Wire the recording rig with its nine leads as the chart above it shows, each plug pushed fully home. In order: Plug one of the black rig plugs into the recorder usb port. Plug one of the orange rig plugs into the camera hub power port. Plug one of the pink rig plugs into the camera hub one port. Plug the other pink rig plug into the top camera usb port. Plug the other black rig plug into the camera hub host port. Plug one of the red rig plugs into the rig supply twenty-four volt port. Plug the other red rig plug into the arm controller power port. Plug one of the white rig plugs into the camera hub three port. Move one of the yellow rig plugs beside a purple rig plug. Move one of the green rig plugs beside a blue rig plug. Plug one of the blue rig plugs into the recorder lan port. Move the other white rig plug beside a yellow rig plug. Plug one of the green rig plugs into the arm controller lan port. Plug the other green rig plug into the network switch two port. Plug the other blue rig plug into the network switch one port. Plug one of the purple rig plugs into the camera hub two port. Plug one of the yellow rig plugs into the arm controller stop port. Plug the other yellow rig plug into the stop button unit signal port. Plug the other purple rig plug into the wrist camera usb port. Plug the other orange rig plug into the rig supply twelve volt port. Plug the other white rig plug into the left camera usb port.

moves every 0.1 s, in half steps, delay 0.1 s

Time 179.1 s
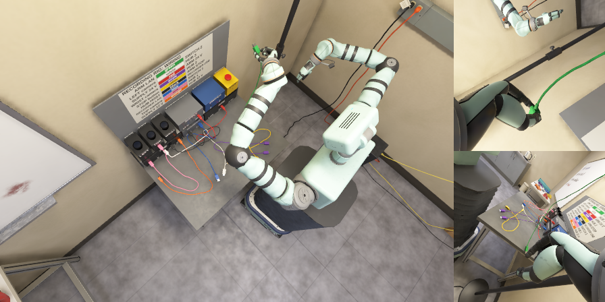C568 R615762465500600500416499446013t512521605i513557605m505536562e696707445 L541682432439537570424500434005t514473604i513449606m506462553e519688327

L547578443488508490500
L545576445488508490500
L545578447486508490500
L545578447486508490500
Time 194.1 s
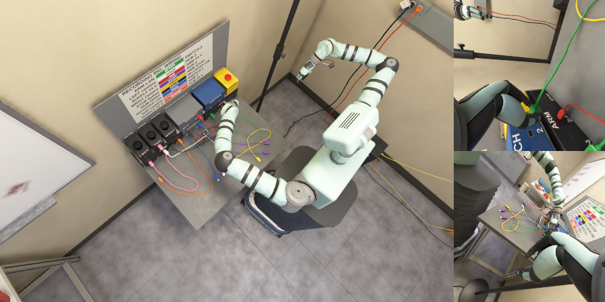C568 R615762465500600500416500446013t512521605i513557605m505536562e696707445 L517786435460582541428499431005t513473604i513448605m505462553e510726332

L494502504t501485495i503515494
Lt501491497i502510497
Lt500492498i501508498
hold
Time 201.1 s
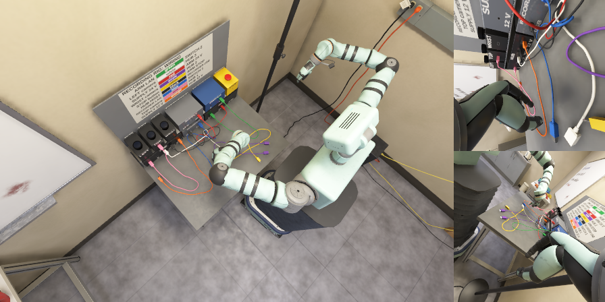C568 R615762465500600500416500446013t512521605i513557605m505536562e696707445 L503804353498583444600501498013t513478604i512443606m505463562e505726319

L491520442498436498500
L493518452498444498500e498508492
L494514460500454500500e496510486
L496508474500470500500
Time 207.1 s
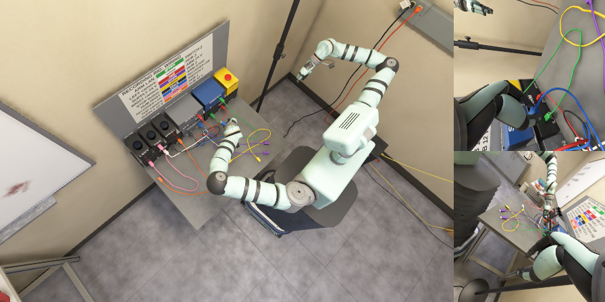C568 R615762465500600500416500446013t512521605i513557605m505536562e696707445 L513784407453582532443499418005t513474604i514450605m505463553e503717308

L477504550502522498500e569400621
L465502544504514502500e589410629
L458498540504510504500e567464595
L466502536500506502500e531512556
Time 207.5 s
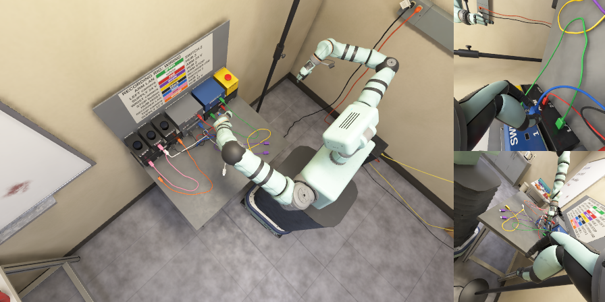C568 R615762465500600500416500446013t512521605i513557605m505536562e696707445 L507785419459581541429500429005t513474604i514450605m505463553e516698332

L476506522500504500500e512522532
L484506510e506516516
Lt502485495i502515494e502510508
Lt502487496i502514495m500499499
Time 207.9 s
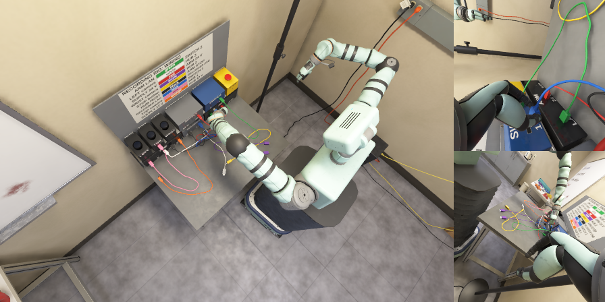C568 R615762465500600500416500446013t512521605i513557605m505536562e696707445 L502787424461582542427500431005t513474604i514450605m505463553e521700340

Lt502492498i501508498
Lt501494498i501507498
hold
hold
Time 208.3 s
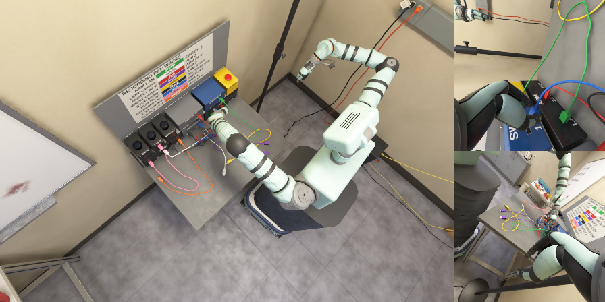C568 R615762465500600500416499446013t512521605i513557605m505536562e696707445 L503787424460581542427500431006t514475604i513449606m505462552e521700340

L496496502
L492496508500500498500e502514512
L488496514502500498500
L484496516
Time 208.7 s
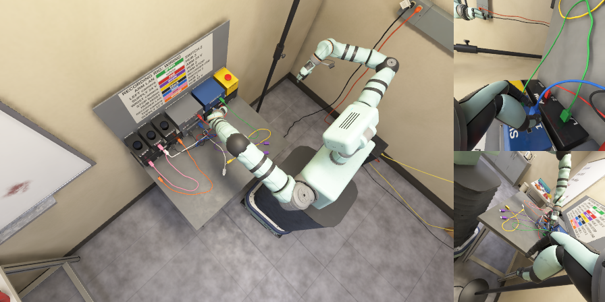C568 R615762465500600500416500446013t512521605i513557605m505536562e696707445 L501787426461582542427501431006t514475604i513450605m505462552e521701341

L486496514
L490496512t500492498i501508497e504516510
L492494508502500500500t500493499i501507498e496518504
L494494504e498514506
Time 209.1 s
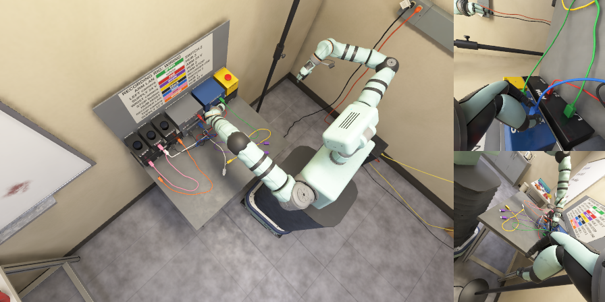C568 R615762465500600500416500446013t512521605i513557605m505536562e696707445 L498786429461582543427502431006t513475604i513450605m505462552e522704344

L496496502e502510508
Lt500491497i501509497e500510504
Lt500489497i502511496
Lt500488496i502513495
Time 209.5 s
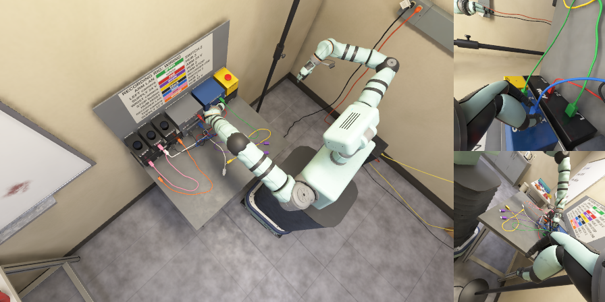C568 R615762465500600500416499446013t512521605i513557605m505536562e696707445 L498786430461581543427502431006t514474604i513450605m505462552e521706344

L498500498t499486495i502515494
Lt500485495
Lt500482494i503518493
L492496500t502472487i506528485m500501501
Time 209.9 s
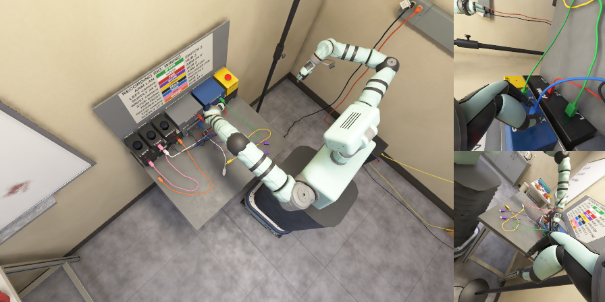C568 R615762465500600500416500446013t512521605i513557605m505536562e696707445 L498786430461581543427502431005t514474604i513450605m505462552e521706344

L484496504t503466482i508533480
L482498506t503465482i508534479e500518506
L482498504t503466482e498518506
L480500504e498518506
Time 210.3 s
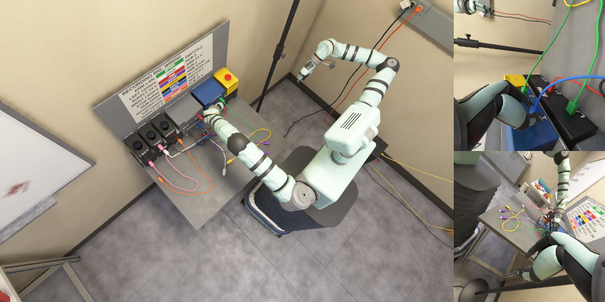C568 R616762465499600500416499446013t512521605i513557605m505536562e696707445 L496786431462582543427502432003t515473604i513450605m506463553e521708345

L480500506e498516502
Le496514502
L488500504
L492500502e496508498
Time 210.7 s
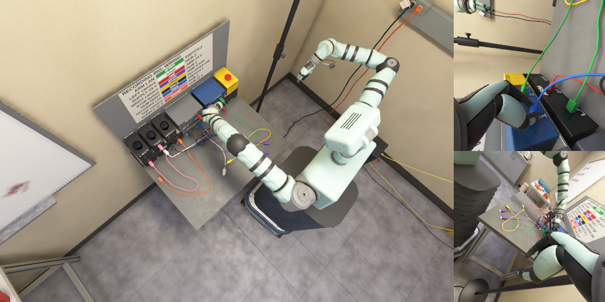C568 R616762465499600500416499446013t512521605i513557605m505536562e696708445 L496786432462582543427502432003t515472604i513450605m506463553e521709345

L498498498e494500492
L500498496e494498492
hold
hold
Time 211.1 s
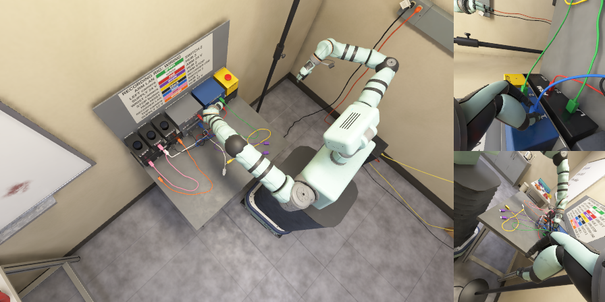C568 R615762465500600500416500446013t512521605i513557605m505536562e696708445 L496786431462581543427502432003t514473604i513450605m506463553e520709343

Lt503471486i506531483
Lt501487496i502514495
L498498498t500501500i500499500
Lt500501500
Lt500501500i500499500
